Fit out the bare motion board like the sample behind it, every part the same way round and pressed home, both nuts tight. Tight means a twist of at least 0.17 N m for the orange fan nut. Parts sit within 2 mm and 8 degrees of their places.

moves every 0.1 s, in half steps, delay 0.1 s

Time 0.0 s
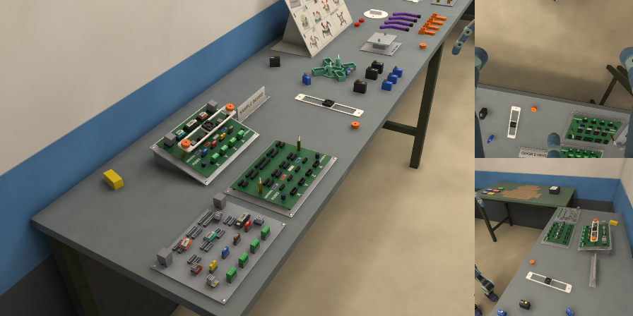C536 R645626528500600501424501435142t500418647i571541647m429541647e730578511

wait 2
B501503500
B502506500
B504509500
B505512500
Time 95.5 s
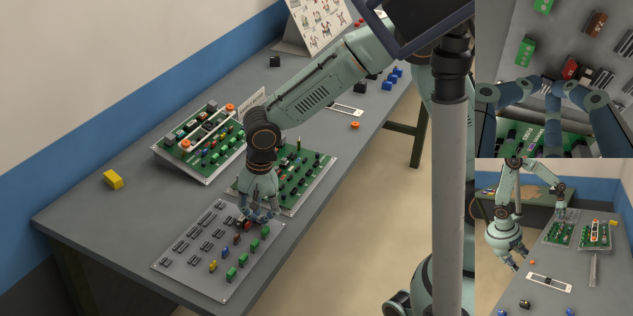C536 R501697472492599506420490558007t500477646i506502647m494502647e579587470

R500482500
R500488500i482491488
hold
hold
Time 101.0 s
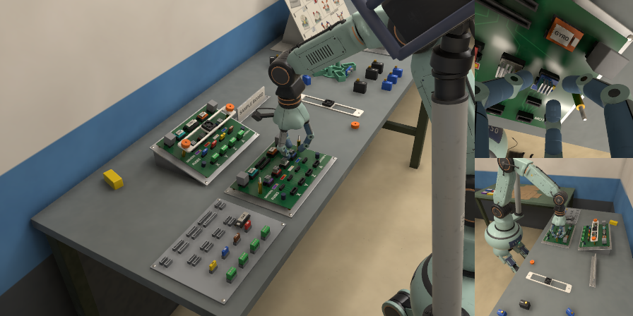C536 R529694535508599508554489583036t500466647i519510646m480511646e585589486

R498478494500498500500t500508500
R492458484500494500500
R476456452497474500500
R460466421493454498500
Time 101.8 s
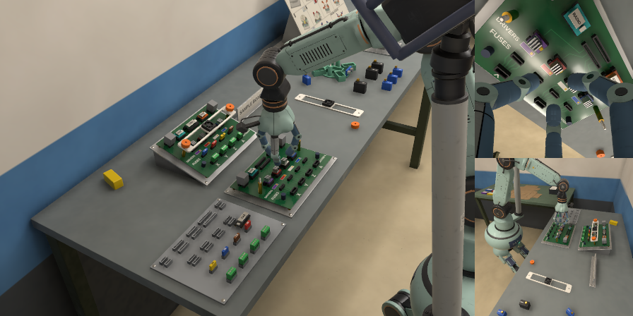C536 R516683510505600507512493599036t500474647i523513647m477513646e587585478

R443496386493444501500
R442500387493444501500
R441502385493444501500
R442506384493444501500
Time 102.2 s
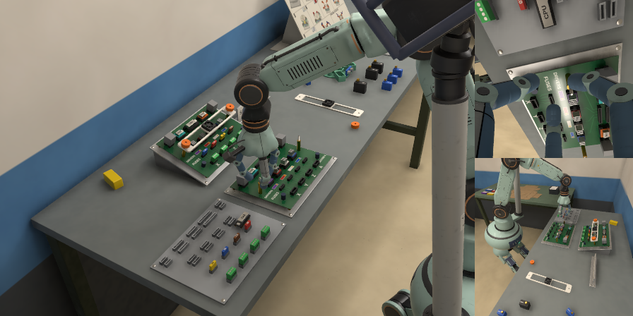C536 R503682485504600504469497595036t500474647i523513647m477513646e582586473

R443508386494444502500
R442510387494444502500
R443516391494444502500
R449524402495446504500
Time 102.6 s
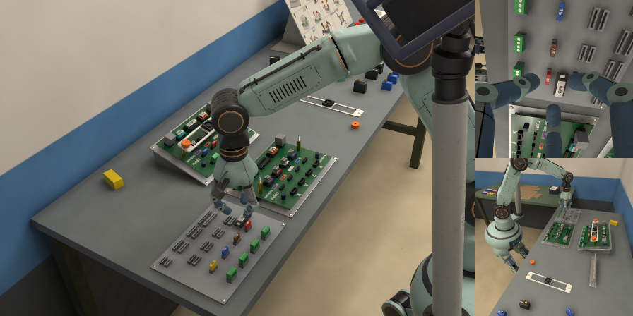C536 R491684460502600502433500574036t500474647i523513647m477513646e572590467

R462532427495460504500
R477536454497476503500
R489524481498488501500
hold
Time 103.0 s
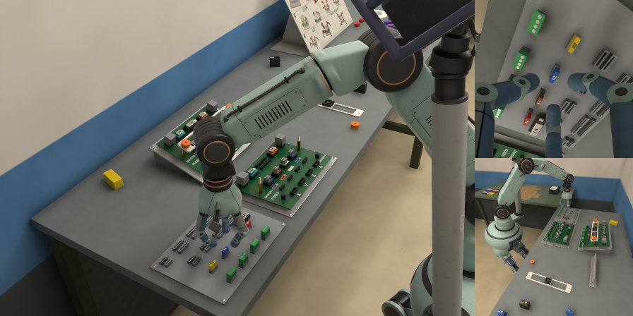C536 R484691446500600500416500554036t500474647i523513647m477513646e563595461

R500500500
hold
R500504500t500505500i496498500m504498500
R498518504498498501500
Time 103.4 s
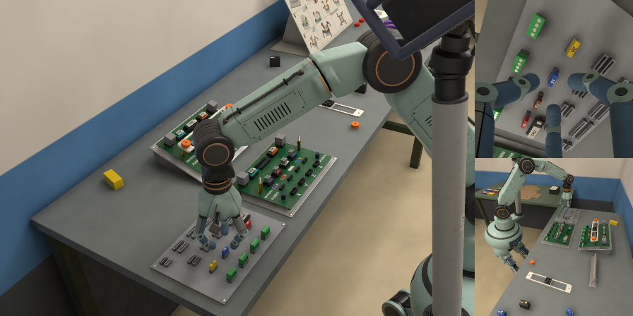C536 R483691446500600500415500553036t500474647i523513647m477513646e563596461

R498532507497496503500
R498534504t500504499i495497499m504498499
R500526500t500501500i499500500m501499500
R500514500t500499500
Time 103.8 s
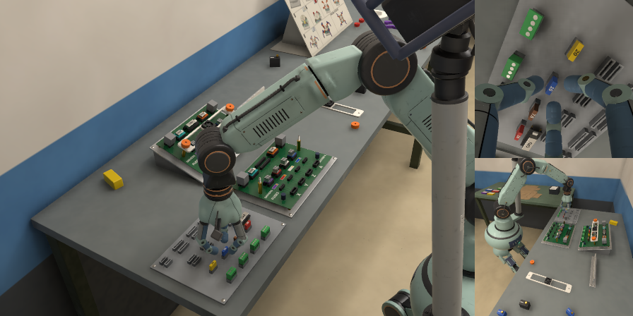C536 R483697447499600499414500552025t500480646i518510646m481511646e561597461

hold
Rt500499500
hold
Rt500505500i496497500m504498500
hold
Rt500505500m504498500
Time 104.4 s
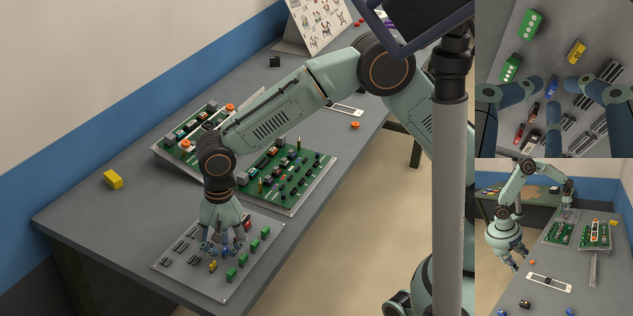C536 R483698447499600499414500552025t500479647i518510647m482510646e561597461

Rt500505500i496498500m504498500
Rt500505500i496498500m504498500
Rt500505500i496498500m504498500
Rt500505500i496497500m504498500
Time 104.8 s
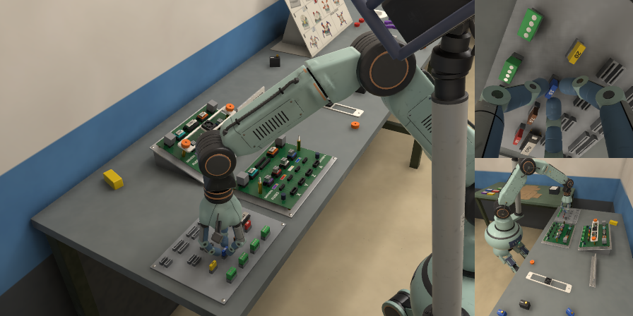C536 R483698447499600499414500552013t500486647i513507647m486508646e561597461

Rt500500499i499500500m502499500
Rt500513492i483490489m517490489
Rt500526482i468481472m531482473
Rt500535473i463477459m538477458
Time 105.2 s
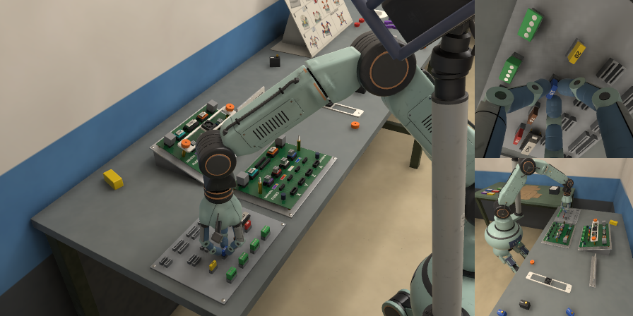C536 R483698447499600499414500552007t500488646i509506646m490507646e561597461

R500496500m534479463
R500490500i467478462
R500484500t500532475
R500482500
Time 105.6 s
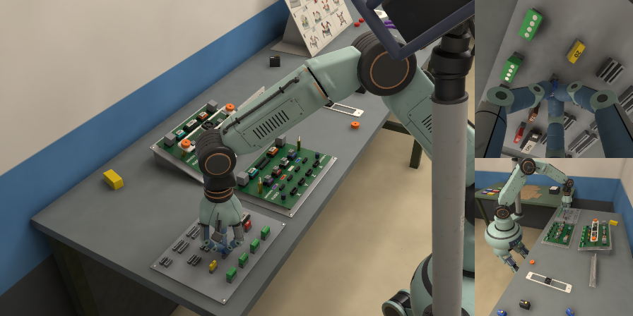C536 R483697447499600499414500552001t500490645i505506644m495506643e561597461

R500488500
hold
hold
R507488512
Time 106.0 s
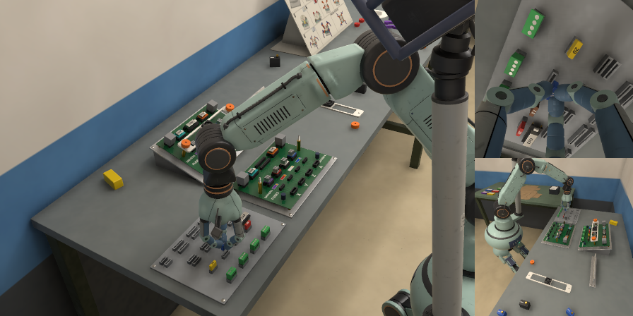C536 R483695447499600499414500552001t500490645i505506644m495506643e562596461

R519476529
R535474551500502500500
R545480569
R555484584500502500500
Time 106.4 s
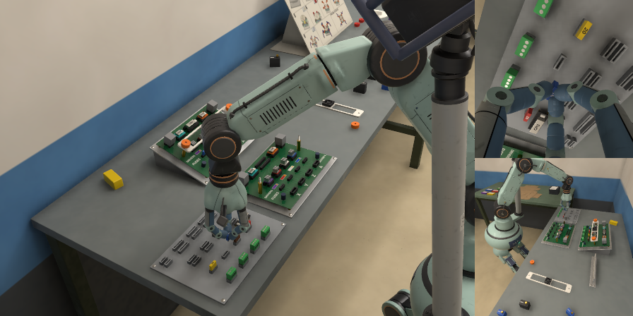C536 R486692451499600499414500552001t500490645i505506644m495506643e567593464

R560490591503504500500
R563494594
R563496594502502499500
R562498596502502499500
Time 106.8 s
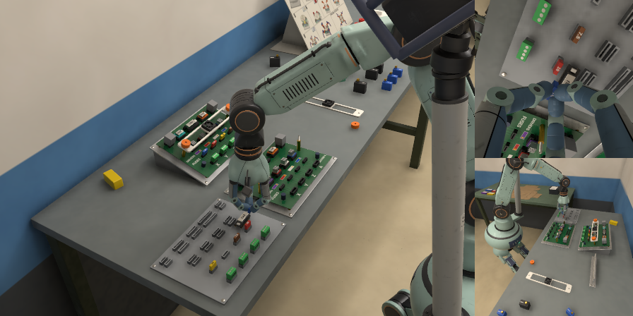C536 R498689470498600499416499554001t500490645i505506644m495506643e579587470

R560502593502504499500
R558506585
R549508574503502500500
R534516553
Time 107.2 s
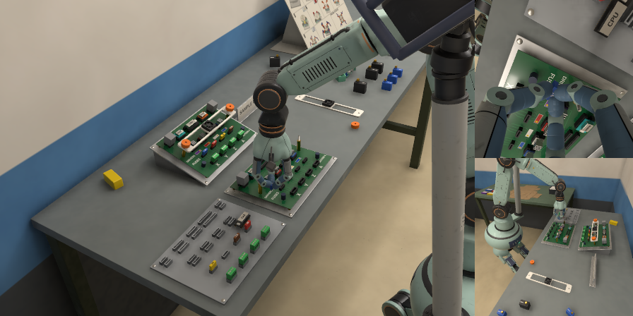C536 R514689492498600499417499556001t500490645i505506644m495506643e589584474

R520522530
R507514512
R503504503
hold
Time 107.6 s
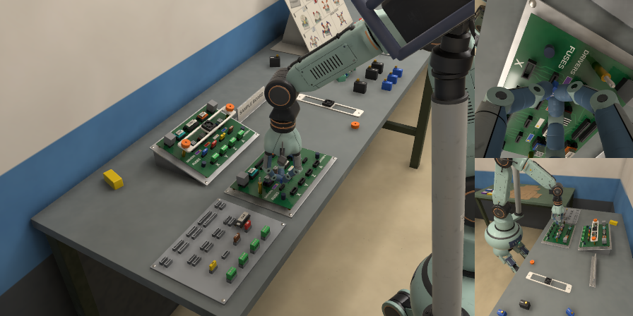C536 R519692500498600500417498556001t500490645i505506644m495506643e590584476

hold
R498508501500502497500
R497514503
R497510503
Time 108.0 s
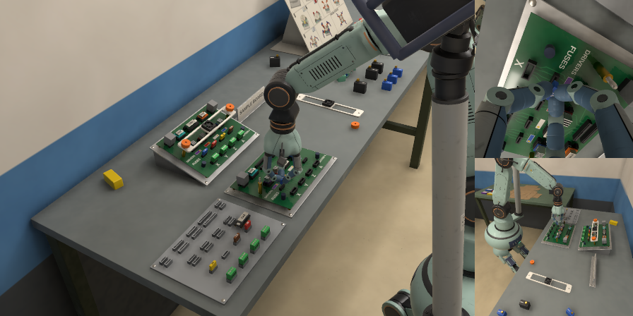C536 R519693500499600500418499557001t500490645i505506644m495506643e589584476

hold
hold
R500500500500498500500
hold
R500504503
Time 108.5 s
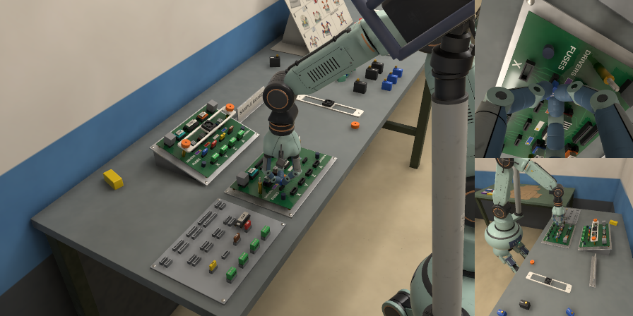C536 R519694501500600500417499556001t500490645i505506644m495506643e588584476

R500508503501500502500
R500514500
R500518500
R500524500
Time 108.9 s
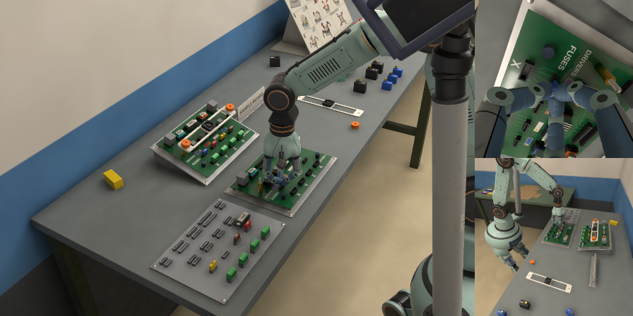C536 R519695501499600501417498556000t500491645i505506643m495506643e588585476

R500530500
R500528500
Ri467478463
R498514501
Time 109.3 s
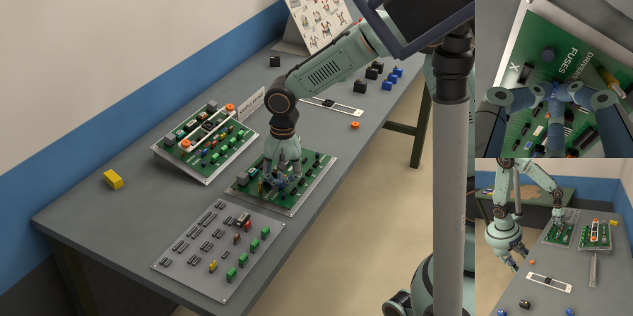C536 R519697501498600501417498556000t500491644i505506643m495506643e587585477

R498506501
R500500500m532478464
R500498500
R498496501
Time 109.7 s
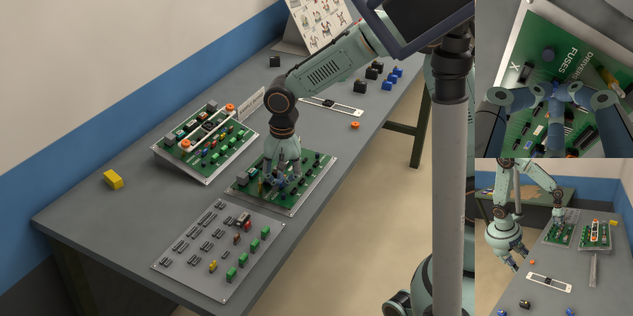C536 R519696501499600501417499556000t500491644i505506643m495506643e588585476

hold
hold
Rt500518490i480487484m519487485
Rt500501500i499500500m501500500
R500498500t500498500i502501500m499501500
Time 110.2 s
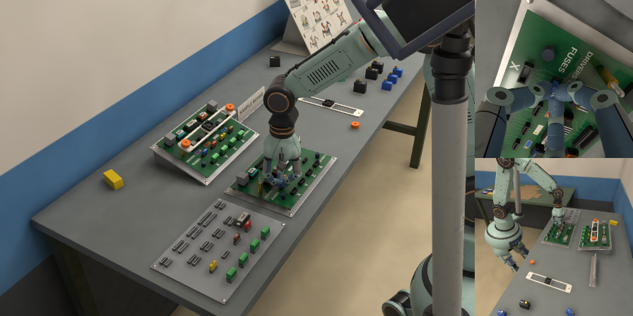C536 R519696501499600501417499556001t500490645i505506644m495506643e588585476

Rt500497499i503502500m497502500
Rm498501499
Rt500499499
hold
hold
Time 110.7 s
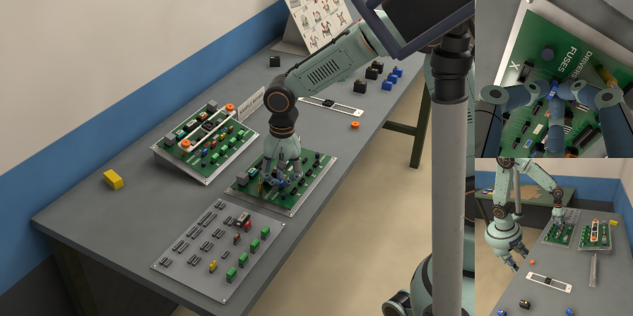C536 R518696501499600501417499556008t500486644i508508644m492509643e588585476

R499488498
R498468494
R486456477i502501500m499500500
R468454449t500498501i505501501m496500502
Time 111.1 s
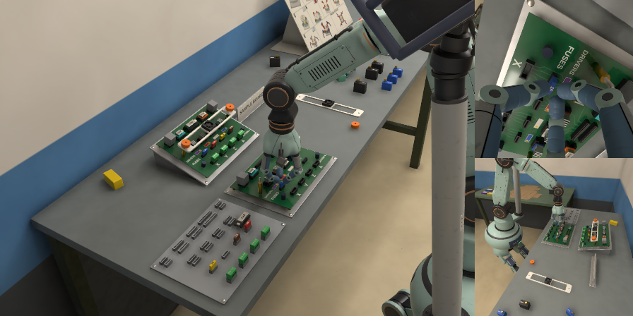C536 R518691500499600501417498556009t500486644i508508644m492509643e589584476

R453464425499498498500t500497502i506501502m494500503
R443474410t500496502
R438482404i503500501m496501501
R436488402i502500501m498501501
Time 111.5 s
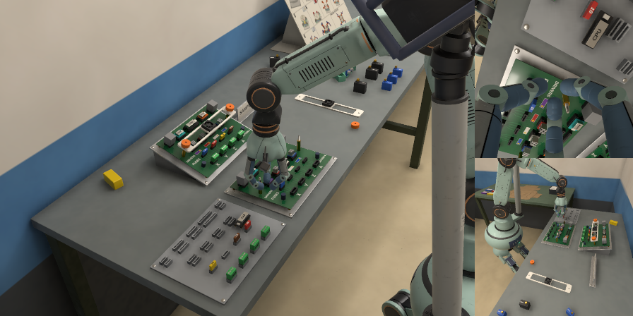C536 R507684483500600501417499555017t500483646i514509646m486508646e587584473

R437494399497498500500
R435498398m499500500
R438502401i501500500m499500500
R438506401500498500500
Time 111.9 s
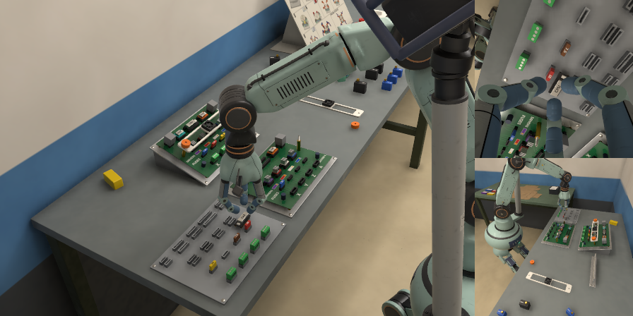C536 R495683464500600501416500555019t500482646i515509647m485509647e576588467

R439512405
R441520411498498501500
R454528429
R471536453
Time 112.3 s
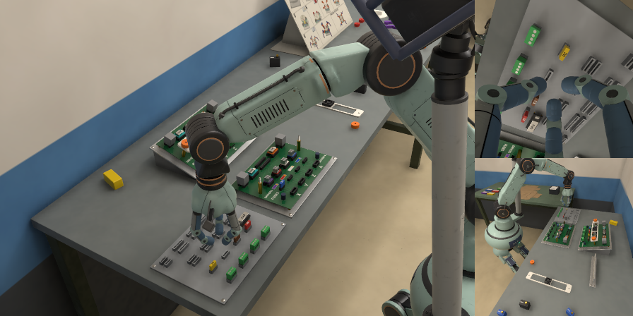C536 R480686440500600501415500553020t500482646i516509646m484509646e562596459

R485532476
R494516492
R499502498
hold
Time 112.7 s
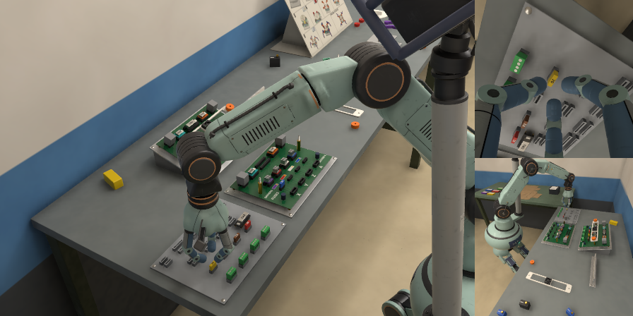C536 R477691436500600501415500553020t500482646i516509646m484509646e557600455

hold
R498516504498496501500
R499532506497494503500
R500536503497496503500
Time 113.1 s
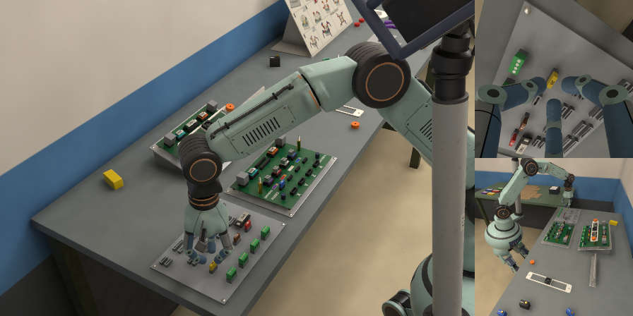C536 R477693436499600500414499552020t500482646i516509646m484509646e557600456

R500528500
R500514500
hold
hold
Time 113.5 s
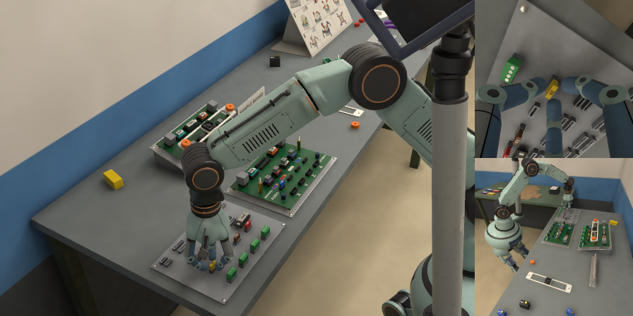C536 R477698436498600499414499551020t500482646i516509646m484509646e556601456

R500500500t500505500i496498500m504498500
hold
Rt500505500i496498500m504497500
Rt500505500i496498500m504497500
Rt500505500i496498500m504497500
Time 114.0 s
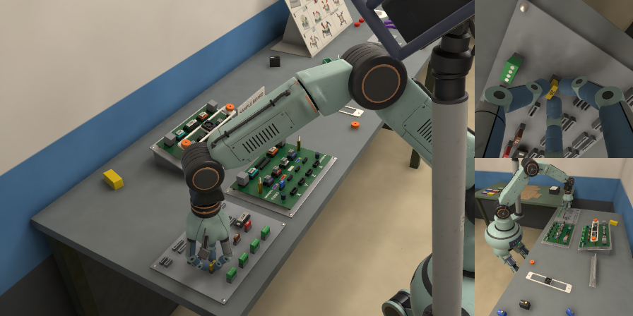C536 R477698436498600499414499551012t500487647i512507647m488507647e556601456

Rt500501499i499499499m501499499
Rt500514492i482489488m518489488
Rt500527481i468481471m532481471
Rt500535472i463477460m537477459
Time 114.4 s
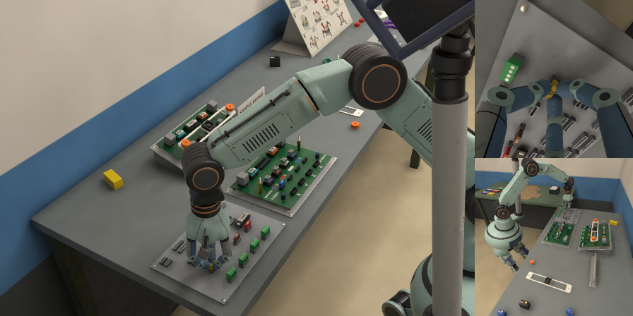C536 R477698436498600499414499551003t500489646i506506644m494506644e556601456

R500496500m534478462
R500490500t500533474
R500484500i467478463
R500482500
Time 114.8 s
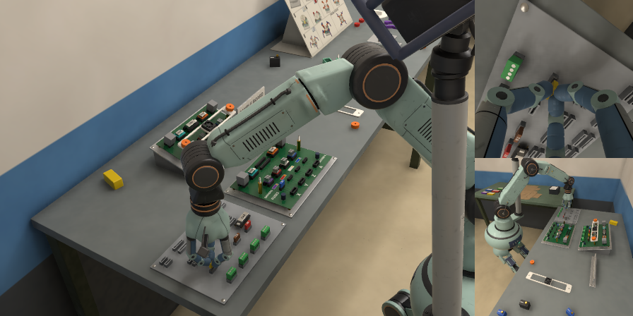C536 R477697436498600499414499551001t500490645i505506643m495506643e556601456

R500488500
hold
hold
hold
R510486515
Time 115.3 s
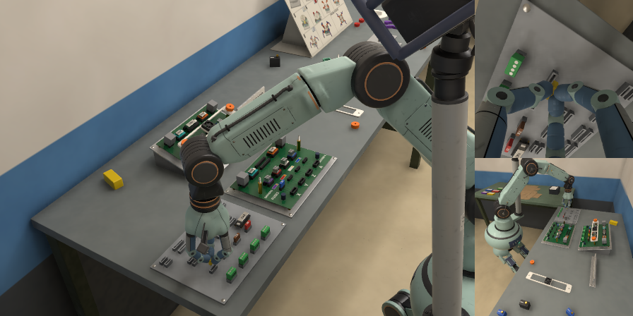C536 R477695436498600499414499551001t500490645i505506643m495506643e557600456

R521474535
R537472560
R550478581500500497500
R559482592
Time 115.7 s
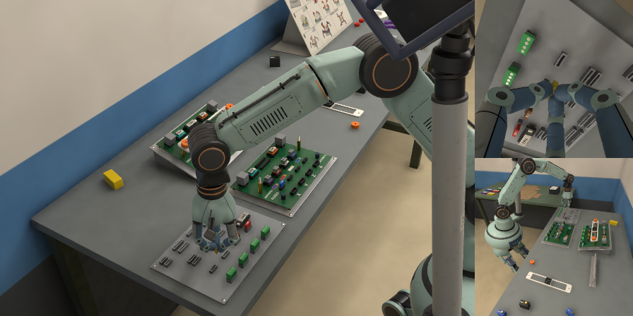C536 R481690444498600499414499551001t500490645i505506643m495506643e563596460

R563486601
R565490602502502499500
R566494604503502497500
R566496604
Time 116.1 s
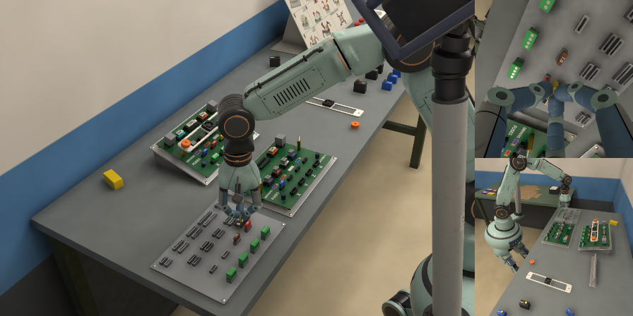C536 R495687465499600498414500551001t500490645i505506643m495506643e575589468

R563498604
R564500605
R566502604502500496500
R566504604
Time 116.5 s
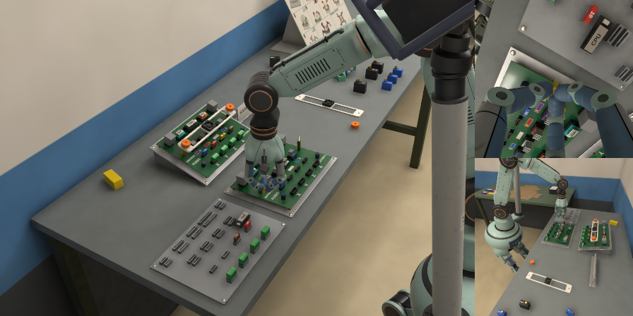C536 R509687488500600499414500551001t500490645i505506643m495506643e586585474

R563506604
R558508597503502497500
R552514584
R537522560
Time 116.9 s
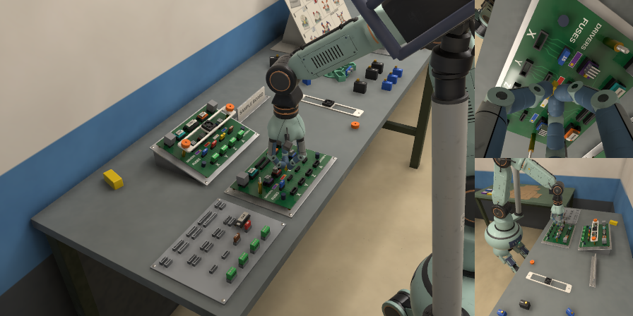C536 R524688510501600499415502552001t500490645i505506643m495506643e592584477

R522524536
R510516518
hold
R500502500
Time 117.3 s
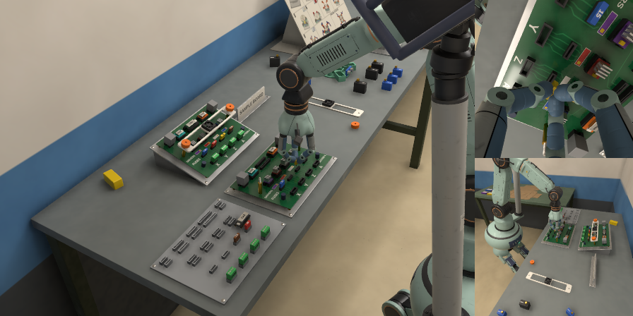C536 R530692519502600500415502552001t500490645i505506643m495506643e591584479

hold
hold
hold
R502506499
R503512500498498501500
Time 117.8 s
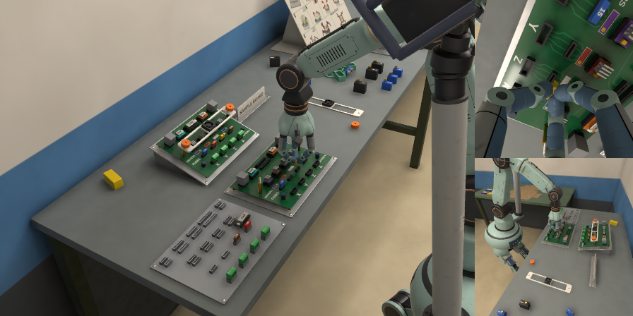C536 R530692519502600500415502552001t500490645i505506643m495506643e591584479

R503514500
R500512500
R500514500
R500520500
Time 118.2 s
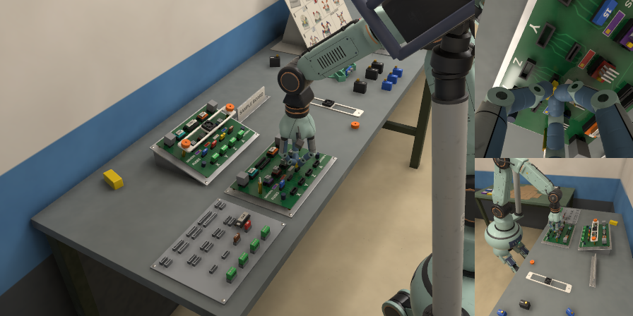C536 R530694519502600500414502551001t500491645i505506643m495506643e591585480

R500526500
R500532500
hold
hold
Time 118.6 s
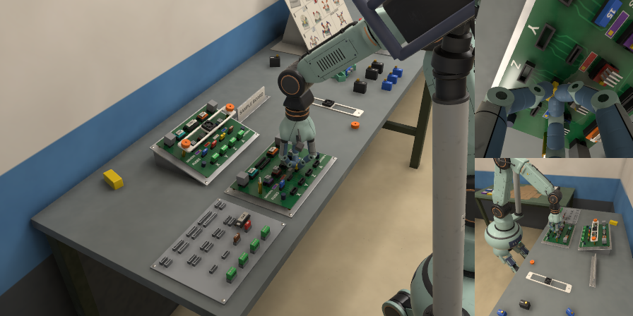C536 R530696519501600500414501551000t500491644i505506643m495506643e590585481

R498516501
R500508500
R498502501
R498498501
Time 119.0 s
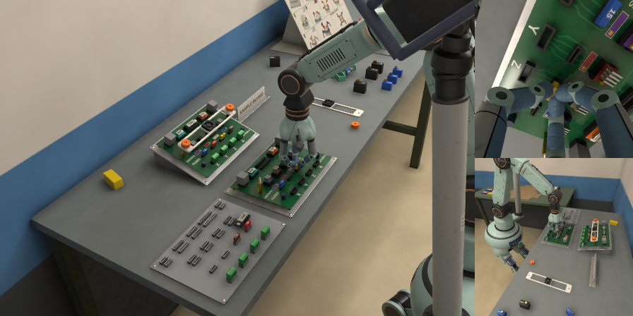C536 R530696519501600500414502551001t500491644i505506643m495506643e590585480

hold
hold
Rt500525483i473481475m527481474
Rt500509495i489493493m511493493
Rt500499500i501500500m499500500
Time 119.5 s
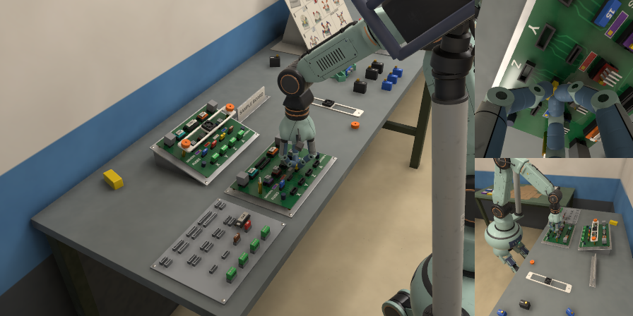C536 R530696519502600499414502551001t500491645i505506643m495506643e590585480

R500500500t500497500i502502500m497502500
Rt500497500i503502500m497502500
Rt500499499
hold
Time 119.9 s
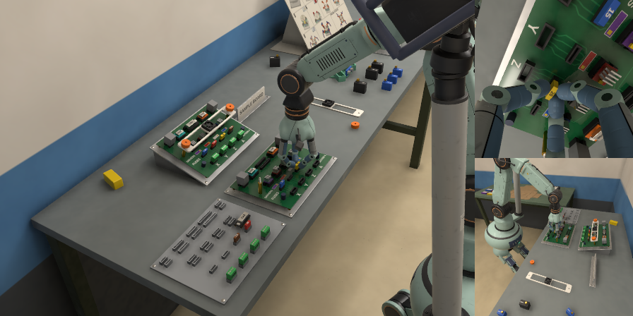C536 R530696519502600499414502551008t500486645i508508644m492508644e590585480

hold
R500496500
R500478500
R502460499
R507466496500500503500t500498501i502500501m497500501
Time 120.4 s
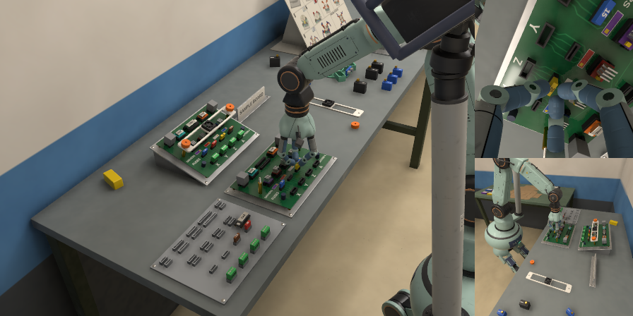C536 R530693519501600500414502551009t500487645i509509644m491508644e591584480

R509484495t500497502i505500502m495501502
R506494498501500502500t500496502i505500502m495501502
Ri505501502m496501502
Rm497500501
